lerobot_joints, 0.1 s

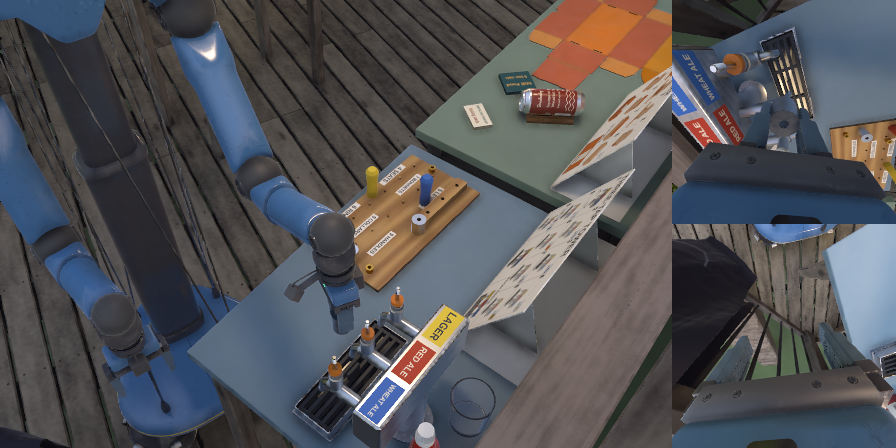R joints -7 9 104 0 -113 7, 478 -165 150, 0 0 -100, 0 100 0, 94. L joints -1 37 81 1 -112 80, 649 199 267, 11 -2 -99, -97 20 -11, 36. Torso joints 833. Base. Camera 1244 -154 1341, -56 33 -76, 54 84 -4
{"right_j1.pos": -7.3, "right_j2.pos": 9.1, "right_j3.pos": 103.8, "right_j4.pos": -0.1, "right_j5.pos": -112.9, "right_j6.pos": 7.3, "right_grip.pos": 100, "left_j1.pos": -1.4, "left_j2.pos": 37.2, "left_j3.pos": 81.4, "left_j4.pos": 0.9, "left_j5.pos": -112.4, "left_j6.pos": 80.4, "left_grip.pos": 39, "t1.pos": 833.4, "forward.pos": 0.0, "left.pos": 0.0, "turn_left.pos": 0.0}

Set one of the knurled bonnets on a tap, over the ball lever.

{"right_j1.pos": -7.3, "right_j2.pos": 9.0, "right_j3.pos": 104.0, "right_j4.pos": 0.0, "right_j5.pos": -113.0, "right_j6.pos": 7.3, "right_grip.pos": 100, "left_j1.pos": -4.3, "left_j2.pos": 47.2, "left_j3.pos": 68.7, "left_j4.pos": -0.1, "left_j5.pos": -114.3, "left_j6.pos": 86.8, "left_grip.pos": 28, "t1.pos": 833.5, "forward.pos": -0.1, "left.pos": 0.0, "turn_left.pos": 0.0}
